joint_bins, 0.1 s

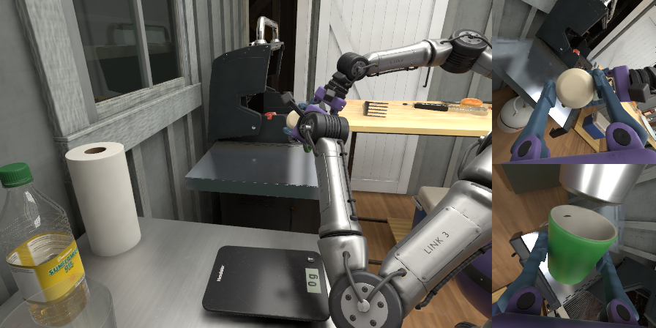R joints 114 -11 -110 61 -65 52 -39, 560 188 180, 31 41 -86, 89 20 42, 77. L joints 10 53 7 132 58 -46 66, 510 292 233, 88 -45 -14, -15 -55 82, 60. Torso joints 239. Camera -59 832 436, 77 -51 -39, -56 -83 -2

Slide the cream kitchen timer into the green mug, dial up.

128 128 128 128 128 128 128 171 130 125 124 128 123 128 130 129 128
